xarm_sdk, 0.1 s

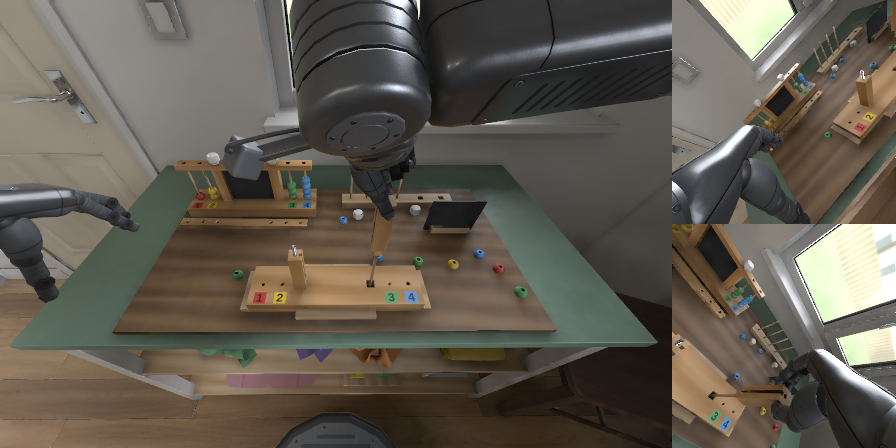R 413 -68 265, 1 -38 -92, 100 2 0, 19, tips 15 29 125, 24 63 125, 7 63 126, -10 43 56, -22 42 51. L 355 334 223, 0 0 -100, -97 26 0, 96, tips 15 12 123, 21 -106 124, 4 -106 125, -13 -107 122, -28 -104 102. Base. Head 0 37. Camera 158 2 488, 69 0 -72, 0 -100 0
right.set_servo_cartesian([412.9, -67.8, 264.9, 179.9, 22.5, 91.3])
right.set_gripper_position(165)
right.move_thumb(14.8, 29.0, 124.6)
right.move_index(23.8, 62.9, 125.3)
right.move_middle(6.6, 62.5, 126.0)
right.move_ring(-10.2, 43.0, 55.9)
right.move_little(-21.9, 41.6, 51.0)
left.set_servo_cartesian([354.6, 333.7, 222.7, 180.0, 0.1, -104.8])
left.set_gripper_position(850)
left.move_thumb(15.1, 12.0, 123.1)
left.move_index(21.1, -105.7, 124.2)
left.move_middle(4.0, -106.2, 125.3)
left.move_ring(-12.5, -106.9, 121.6)
left.move_little(-28.1, -104.4, 102.2)
base.move(0.0, 0.0, 0.0)
head.move(-0.1, 37.1)

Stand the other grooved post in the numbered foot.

right.set_servo_cartesian([413.6, -67.8, 230.1, 179.8, 22.4, 91.2])
right.set_gripper_position(33)
right.move_thumb(16.6, 50.1, 118.3)
right.move_index(22.4, 53.5, 122.5)
right.move_middle(5.9, 52.0, 121.7)
right.move_ring(-10.6, 42.5, 55.5)
right.move_little(-21.5, 41.6, 51.0)
left.set_servo_cartesian([354.6, 333.7, 222.7, 179.9, 0.1, -104.8])
base.move(0.1, -0.1, 0.0)
